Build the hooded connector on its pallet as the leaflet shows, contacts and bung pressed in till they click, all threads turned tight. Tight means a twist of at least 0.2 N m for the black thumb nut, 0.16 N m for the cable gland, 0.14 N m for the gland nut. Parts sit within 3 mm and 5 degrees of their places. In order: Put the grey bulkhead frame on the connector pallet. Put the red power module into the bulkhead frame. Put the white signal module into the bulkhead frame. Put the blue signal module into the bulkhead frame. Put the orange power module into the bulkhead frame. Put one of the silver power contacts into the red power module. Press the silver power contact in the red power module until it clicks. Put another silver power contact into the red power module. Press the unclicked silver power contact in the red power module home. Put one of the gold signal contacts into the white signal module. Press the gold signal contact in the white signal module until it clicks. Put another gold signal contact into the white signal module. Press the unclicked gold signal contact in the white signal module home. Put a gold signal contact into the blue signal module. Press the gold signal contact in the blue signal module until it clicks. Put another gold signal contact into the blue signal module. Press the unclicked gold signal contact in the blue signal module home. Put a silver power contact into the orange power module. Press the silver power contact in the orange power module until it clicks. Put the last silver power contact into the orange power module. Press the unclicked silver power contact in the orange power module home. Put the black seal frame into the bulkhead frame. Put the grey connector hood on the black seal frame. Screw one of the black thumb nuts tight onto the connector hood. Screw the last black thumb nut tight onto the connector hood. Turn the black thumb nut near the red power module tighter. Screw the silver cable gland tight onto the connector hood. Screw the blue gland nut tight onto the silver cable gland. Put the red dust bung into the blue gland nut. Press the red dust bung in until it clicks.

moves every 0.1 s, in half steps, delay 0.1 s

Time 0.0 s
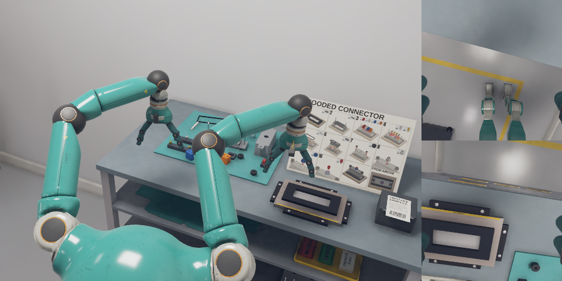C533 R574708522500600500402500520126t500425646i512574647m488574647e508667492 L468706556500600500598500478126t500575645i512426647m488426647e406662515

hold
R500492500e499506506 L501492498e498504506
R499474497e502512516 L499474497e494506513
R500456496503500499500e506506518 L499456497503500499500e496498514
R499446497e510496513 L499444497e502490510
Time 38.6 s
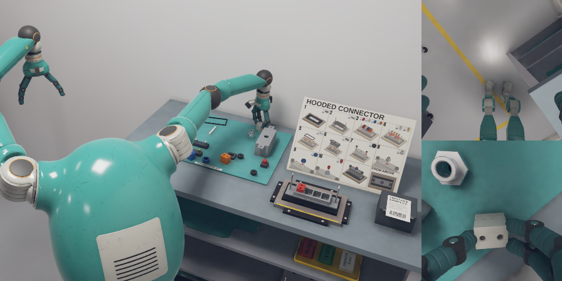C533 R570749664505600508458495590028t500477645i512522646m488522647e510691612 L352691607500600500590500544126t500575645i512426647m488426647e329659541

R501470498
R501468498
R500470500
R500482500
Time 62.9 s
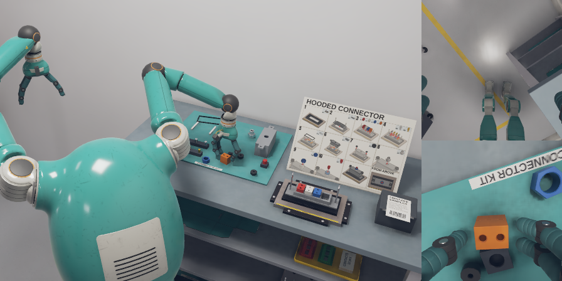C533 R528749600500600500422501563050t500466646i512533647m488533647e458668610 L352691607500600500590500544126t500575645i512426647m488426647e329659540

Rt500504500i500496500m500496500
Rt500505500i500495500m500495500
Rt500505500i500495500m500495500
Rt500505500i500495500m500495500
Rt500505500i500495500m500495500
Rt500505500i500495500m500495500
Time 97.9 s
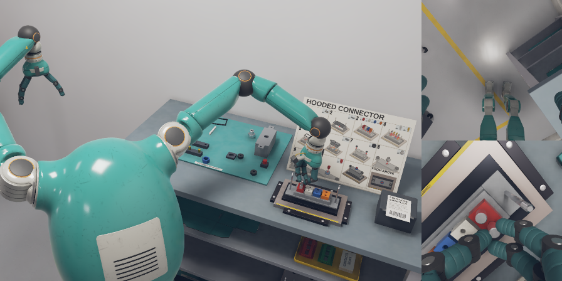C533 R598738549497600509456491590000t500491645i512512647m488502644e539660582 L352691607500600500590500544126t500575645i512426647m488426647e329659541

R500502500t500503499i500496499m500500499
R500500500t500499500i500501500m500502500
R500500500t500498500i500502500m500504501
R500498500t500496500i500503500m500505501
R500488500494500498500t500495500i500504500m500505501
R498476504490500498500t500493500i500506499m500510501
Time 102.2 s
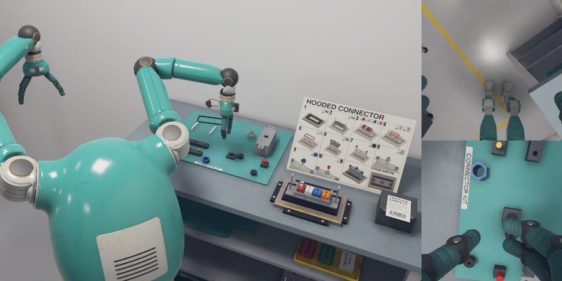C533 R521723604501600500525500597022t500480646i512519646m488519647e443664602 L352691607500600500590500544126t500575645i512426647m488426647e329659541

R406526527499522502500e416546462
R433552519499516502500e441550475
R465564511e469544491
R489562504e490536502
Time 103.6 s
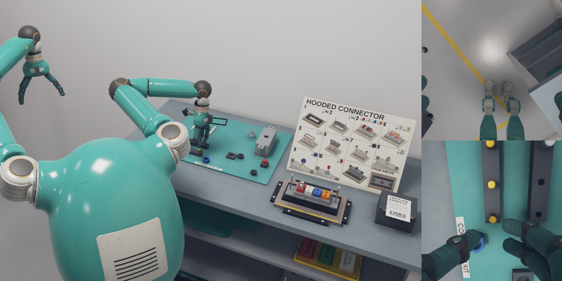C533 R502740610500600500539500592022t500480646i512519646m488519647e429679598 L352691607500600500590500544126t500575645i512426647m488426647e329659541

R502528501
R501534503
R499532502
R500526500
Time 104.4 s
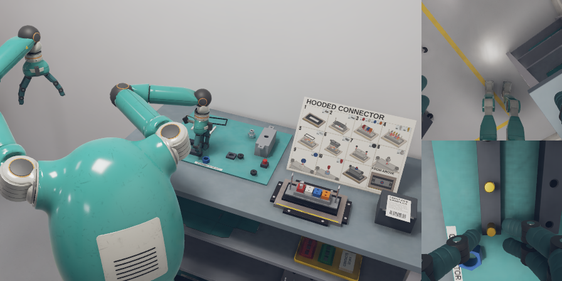C533 R503749610500600500539500592022t500480646i512519646m488519647e429685599 L352691607500600500590500544126t500575645i512426647m488426647e329659540

Rt500506499m500495500
Rt500506500i500495500m500495500
Rt500505500i500495500m500495500
Rt500505500i500495500m500495500
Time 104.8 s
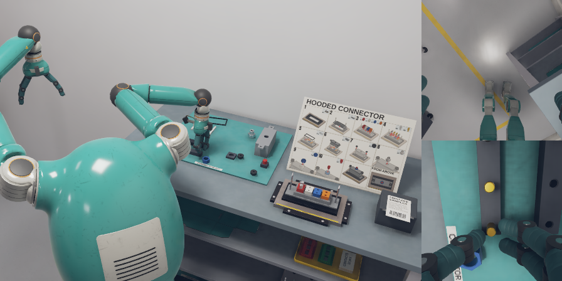C533 R503749610500600500539500592012t500486645i512514646m488514647e429685599 L352691607500600500590500544126t500575645i512426647m488426647e329659540

Rt500505500i500495500m500495500
Rt500505500i500495500m500495500
Rt500499500i500500499m500495500
Rt500499500m500495500
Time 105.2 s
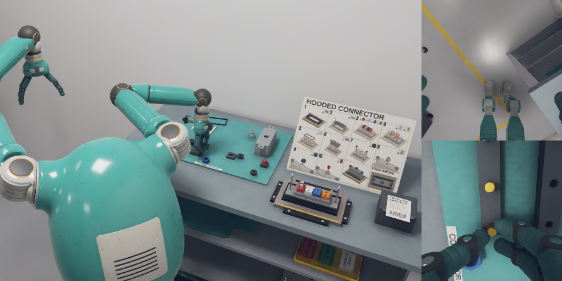C533 R503749610500600500539500592003t500490646i512511647m488509647e429685599 L352691607500600500590500544126t500575645i512426647m488426647e329659541

Rt500506497i500495498m500497498
Rt500512495i500490497m500495497
Rt500515493i500487496m500493496
Rt500513494i500487495
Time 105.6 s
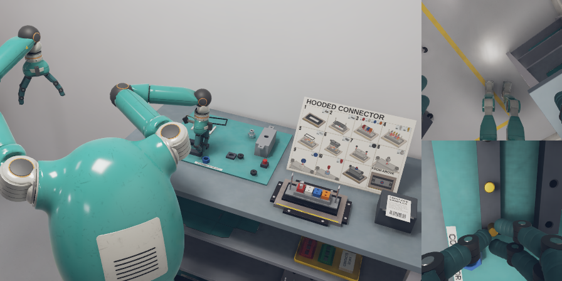C533 R502749610500600500539500592000t500492645i512511647m488503645e429685599 L352691607500600500590500544126t500575645i512426647m488426647e329659541

hold
Ri500486494
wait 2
R500494500
R500488500
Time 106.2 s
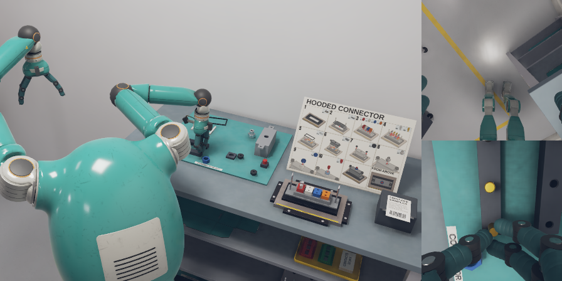C533 R502749610500600500539500592000t500492645i512511647m488501644e429685599 L352691607500600500590500544126t500575645i512426647m488426647e329659541

R500482500500502500500
R500476500
R500474500
R500476500
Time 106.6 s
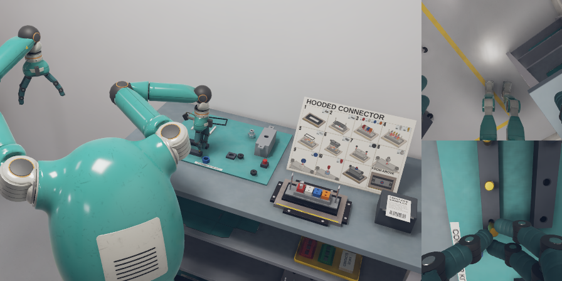C533 R502745610500600500539500592000t500492645i512511647m488501644e429683598 L352691607500600500590500544126t500575645i512426647m488426647e329659541

R500486500t500511495
R500494500
hold
hold
R503484499e503482499
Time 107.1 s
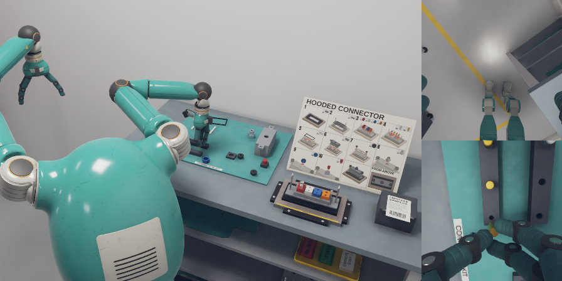C533 R502742610500600500539500592000t500492645i512511647m488501644e429681598 L352691607500600500590500544126t500575645i512426647m488426647e329659541

R505464498
R510438498
R515422496
R525410491t500510495i500485493
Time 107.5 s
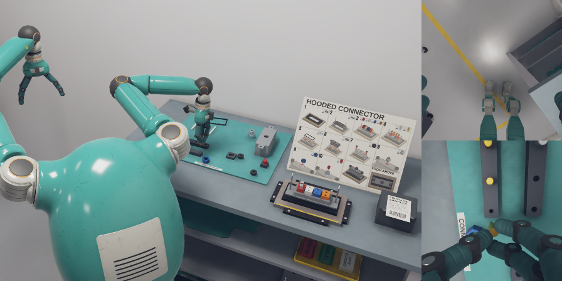C533 R504733610500600500539500592000t500492645i512511647m488501644e431673598 L352691607500600500590500544126t500575645i512426647m488426647e329659541

R539408486e538434503
R561426478502500501500e556430511
R580450471
R590476462503500499500
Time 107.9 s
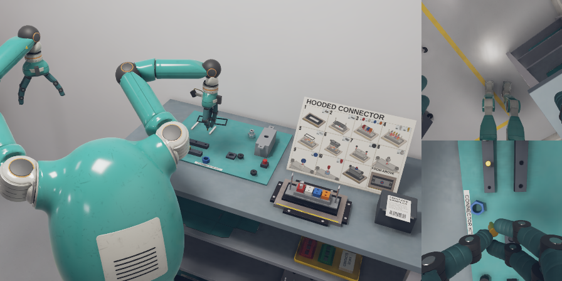C533 R512716607500600501539499592000t500492645i512510647m488501644e439662599 L352691607500600500590500544126t500575645i512426647m488426647e329659541

R596492454t500506498i500488495m500500499
R593502446503500499500t500503499i500491496m500503501
R591502441e599466512
R586500437503502499500i500490496m500501501e597464502
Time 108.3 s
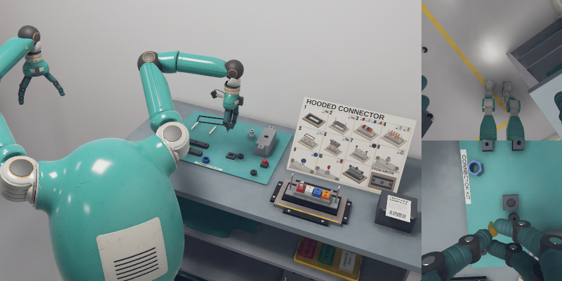C533 R532713597500600503539497592000t500491645i512510647m488502644e458654604 L352691607500600500590500544126t500575645i512426647m488426647e329659541

R585500434t500505498i500491496e597470498
R583502433503500499500t500506498i500490496m500499500
R584502431t500507497m500498499
R584500431503500499500
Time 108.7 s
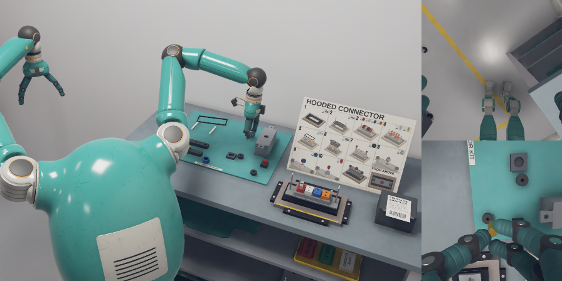C533 R550713583500600505540495592000t500491646i512510646m488503645e480647603 L352691607500600500590500544126t500575645i512426647m488426647e329659541

R586502432
R583502433503500499500i500489495
R583502433e596498463
R583508433503502497500t500508497
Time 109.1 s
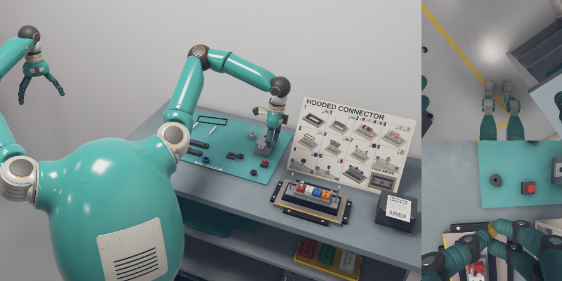C533 R568713568500600507540494592000t500491645i512510646m488503644e503645598 L352691607500600500590500544126t500575645i512426647m488426647e329659541

R581518433i500488495m500498499
R578530435t500510496i500487495m500497499
R575542441503500499500t500511495i500486494m500496498
R568550449i500485493e580552465
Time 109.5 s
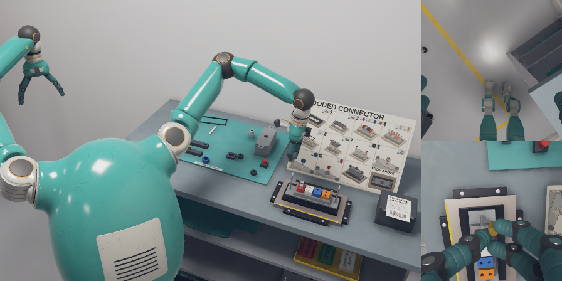C533 R588718552501600509540492591000t500492645i512510647m488502644e529651586 L352691607500600500590500544126t500575645i512426647m488426647e329659541

R556554455t500511495m500496498e567554470
R544552464501500498500
R532546472t500509496i500486494m500498499
R521534481t500508497i500487495m500499500
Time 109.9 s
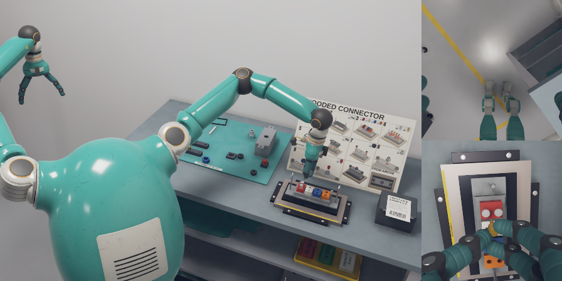C533 R599728544500599510540491591000t500492645i512510646m488501643e539659581 L352691607500600500590500544126t500575645i512426647m488426647e329659541

R514522488t500504498i500491496m500503501
R506512496
hold
R500500500i500491497
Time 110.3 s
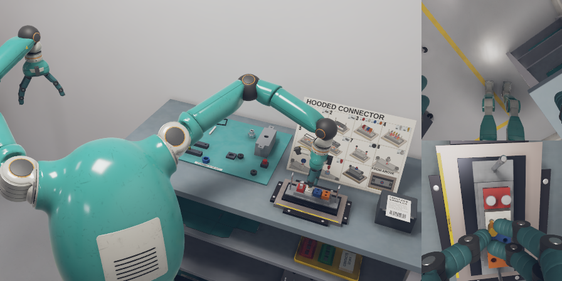C533 R602733541501599510540490591000t500491646i512510646m488503644e542662578 L352691607500600500590500544126t500575645i512426647m488426647e329659541

hold
R500500500
R501504503493500495500
R502506505488500493500
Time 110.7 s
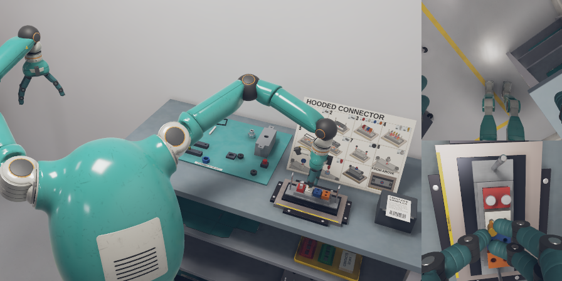C533 R602733541501599510540490591000t500491646i512510647m488504644e542662578 L352691607500600500590500544126t500575645i512426647m488426647e329659541

R500506504490500493500
R500508500
R500508500
R502508501
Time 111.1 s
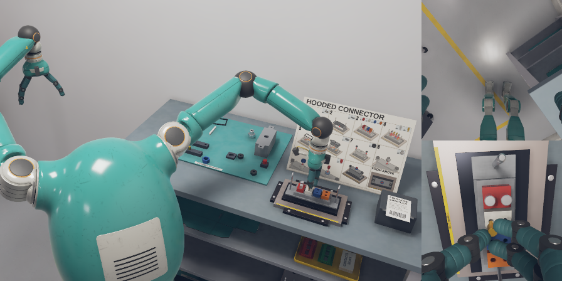C533 R602735541505600504540494591000t500491646i512510647m488504644e540660580 L352691607500600500590500544126t500575645i512426647m488426647e329659541

R500510500
R500510500
R500510500
R500512500t500507498i500490496m500499500
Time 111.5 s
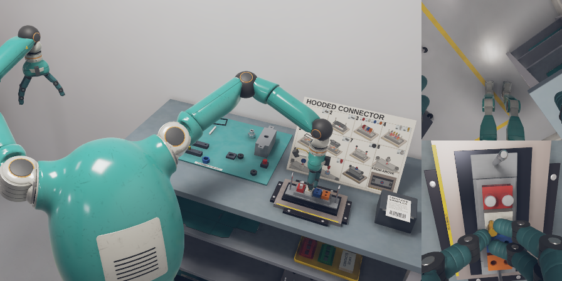C533 R602736541505600504540494591000t500491646i512510647m488504644e540661580 L352691607500600500590500544126t500575645i512426647m488426647e329659541

Rt500508497i500489495m500498499
Rt500509497i500488495m500497499
Rt500510495i500487494m500496498
Rt500512494i500486493m500496498
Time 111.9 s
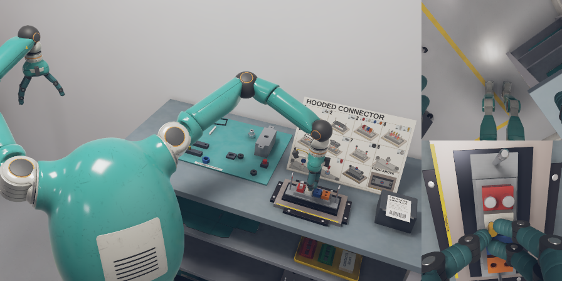C533 R602737541505600504540494591000t500491646i512510647m488502644e540661580 L352691607500600500590500544126t500575645i512426647m488426647e329659541

Rt500509496i500489495
R500502500t500503499i500496499m500499500
R500500500t500499500i500501500m500502500
Rt500497500i500502500m500503500
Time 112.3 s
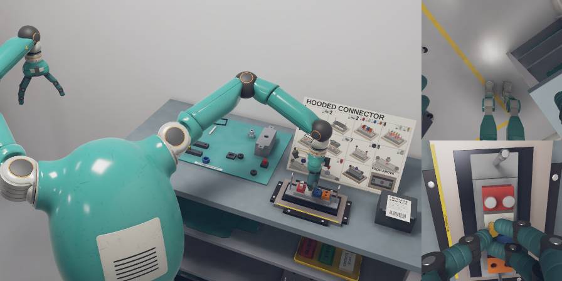C533 R602738541505600504540494591000t500492645i512510647m488501644e540661580 L352691607500600500590500544126t500575645i512426647m488426647e329659541

R500498500t500496500i500503499m500505500
R500488500498500504500t500495500i500504500m500505501
R502476501495502507500t500492500i500507500m500510502
R504474511495502507500t500494500i500504500m500510502
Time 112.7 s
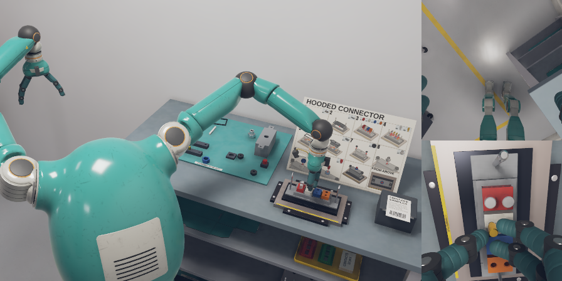C533 R602736541503600503540496591007t500486645i512514646m488506644e540661580 L352691607500600500590500544126t500575645i512426647m488426647e329659541

R505478519496500505500m500509502
R505488524497498503500
R505498524
R502508516
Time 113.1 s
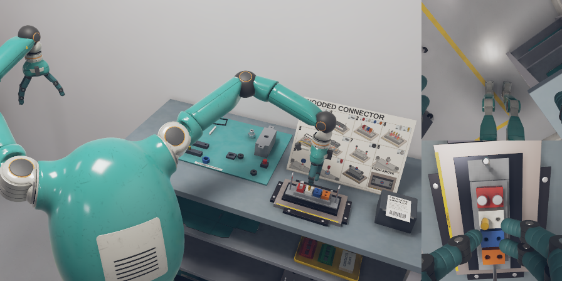C533 R603732545500600500540500591018t500482645i512518646m488516646e540660581 L352691607500600500590500544126t500575645i512426647m488426647e329659541

R500512504
R500514500
R500514500
R498514499
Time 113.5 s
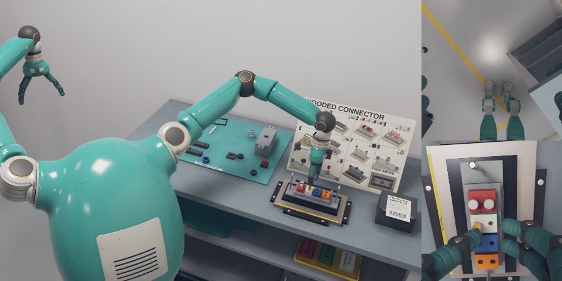C533 R603735547500600500540500592018t500482645i512518646m488516646e539660581 L352691607500600500590500544126t500575645i512426647m488426647e329659541

R497516497
R500518496
R499520497
R498518499t500497502
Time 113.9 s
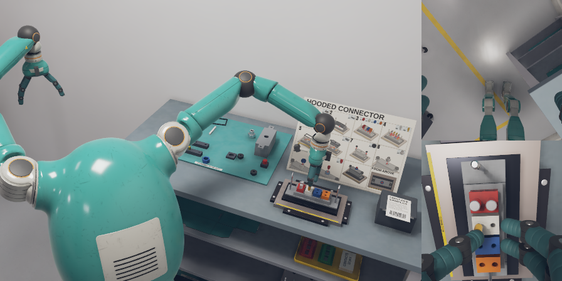C533 R603735546501600499540500592016t500484644i512518646m488516646e540661581 L351691607500600500590500544126t500575645i512426647m488426647e329659541

hold
Rt500496502
Rt500495502
R500508500t500494503
R500498500
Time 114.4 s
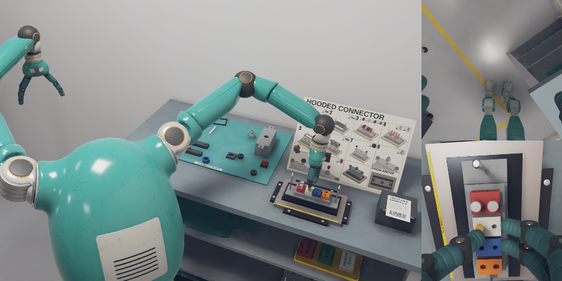C533 R603736546501600499540500592016t500484644i512518646m488516646e540661581 L351691607500600500590500544126t500575645i512426647m488426647e329659541

R497486501t500492503i500501500m500502500
R482472507
R463460515500496500500t500499499
R440448524500494500500t500503498
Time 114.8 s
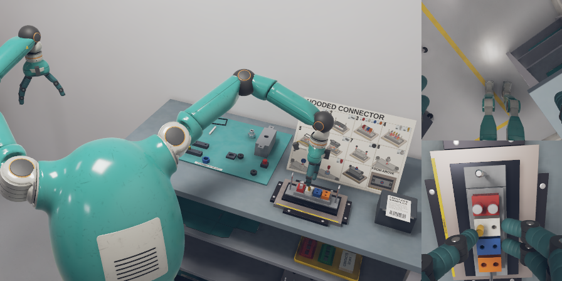C533 R600732547500600500540500592024t500477647i512518646m488518646e538659582 L352691607500600500590500544126t500575645i512426647m488426647e329659541

R421440531500492500500
R409438535500490500500
R401444538499488502500t500501500
R395456542501488503500e393460537
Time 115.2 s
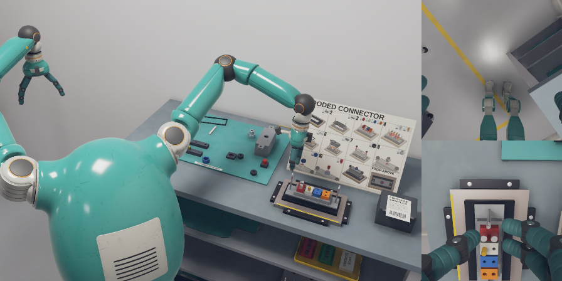C533 R583720554501600500534500594022t500480645i512518646m488518646e523650591 L352691607500600500590500544126t500575645i512426647m488426647e329659541

R390468544501488503500e388468533
R388482548499488502500e383480530
R389494550499488502500e377492528
R390500557499486502500e374502520
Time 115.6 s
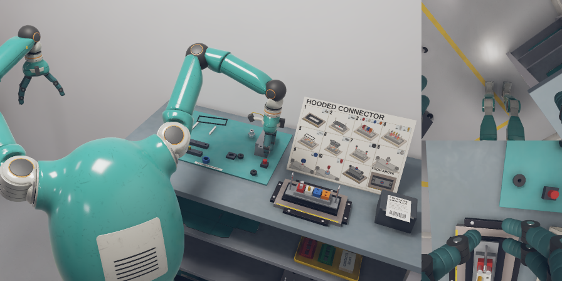C533 R560715564501600500525500597021t500480645i512518646m488518646e499644598 L352691607500600500590500544126t500575645i512426647m488426647e329659541

R393498563499486502500
R397498567501486503500
R402500571501486503500
R404504576501486503500e379528487
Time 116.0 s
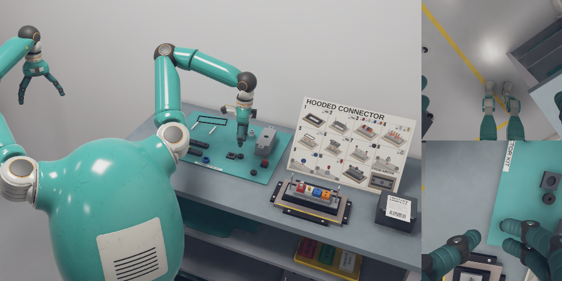C533 R535715579501600500513500599021t500480645i512518646m488518646e464648602 L352691607500600500590500544126t500575645i512426647m488426647e329659541

R405510579500484500500e381536479
R408522578500484500500e395544477
R411536575502486501500e405550477
R416548573502486501500e419554476 Le497504501
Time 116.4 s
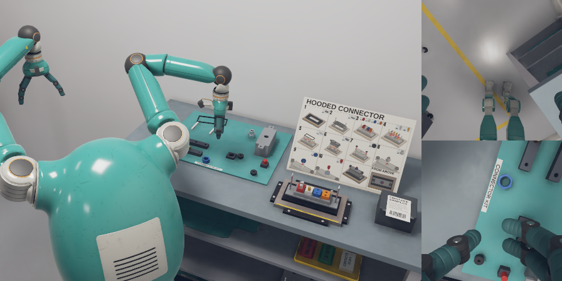C533 R515720596501600500502500600021t500480645i512518646m488518646e440658598 L352691607500600500590500544126t500575645i512426647m488426647e329659541

R421556568501488503500e430556476
R429558563501488503500
R438560554502490501500
R450558541502492501500
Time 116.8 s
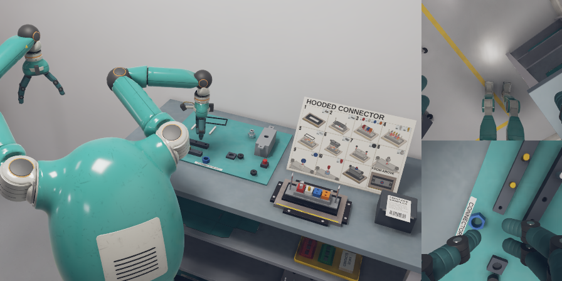C533 R501730608500600499494501600021t500480645i512518646m488518646e429667594 L352690607500600501590500544126t500575645i512426647m488426647e329658540

R461544535502494501500
R474532526502496501500
R482522516502496501500
R491512507
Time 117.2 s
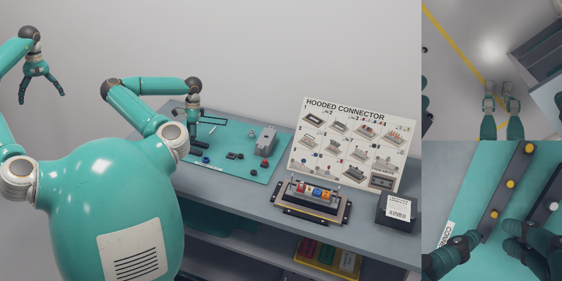C533 R493740615500600500490500600021t500480645i512518646m488518646e423676591 L352691607500600500590500544126t500575645i512426647m488426647e329659540

hold
hold
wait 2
R502510501
R502524501
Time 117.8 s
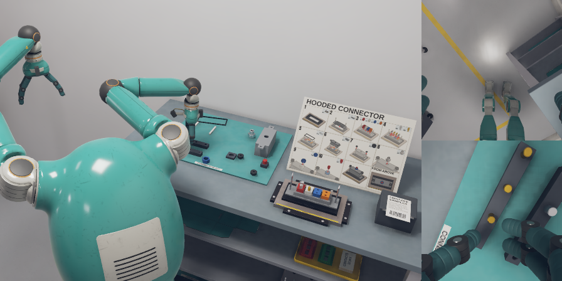C533 R492741615500600500489500599021t500480645i512518646m488518646e422677591 L352691607500600500590500544126t500575645i512426647m488426647e329659540

R500532500e500514504
R500534500
R500528500
R500520500
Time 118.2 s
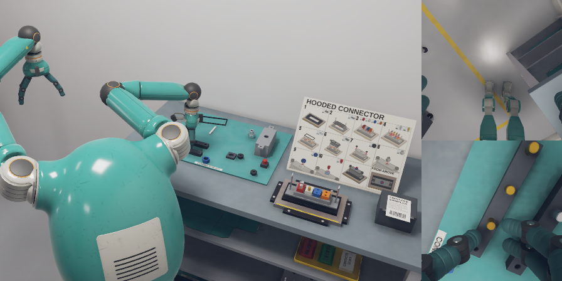C533 R492747616500600500489500599021t500480645i512518646m488518646e422680592 L352691607500600500590500544126t500575645i512426647m488426647e329659541

R500510500
hold
hold
Rt500504500i500496500m500497500
Rt500505500m500496500
